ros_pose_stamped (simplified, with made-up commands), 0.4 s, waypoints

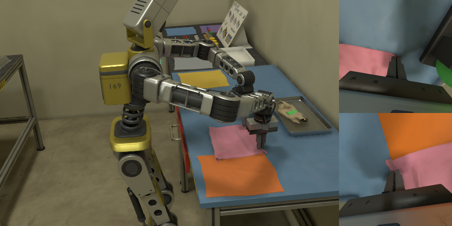R 479 -179 894, 0 6 -100, -100 -7 0, 3. L 467 15 894, 0 -5 -100, 100 6 0, 2. Base. Camera 67 -1479 1713, 4 90 -44, 100 -7 -6
right_pose: {position: {x: 0.4787, y: -0.1791, z: 0.8941}, orientation: {x: -0.730, y: 0.682, z: 0.019, w: 0.020}}
right_gripper: {position: 0.0031}
left_pose: {position: {x: 0.4665, y: 0.0152, z: 0.8941}, orientation: {x: 0.684, y: 0.729, z: -0.017, w: 0.018}}
left_gripper: {position: 0.0015}
base: {forward: 0.0000, left: 0.0000, turn_left: 0.000}

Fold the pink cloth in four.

right_pose: {position: {x: 0.4778, y: -0.1783, z: 0.9186}, orientation: {x: -0.727, y: 0.686, z: 0.019, w: 0.018}}
right_gripper: {position: 0.0058}
left_pose: {position: {x: 0.4662, y: 0.0174, z: 0.9198}, orientation: {x: 0.687, y: 0.726, z: -0.016, w: 0.017}}
left_gripper: {position: 0.0000}
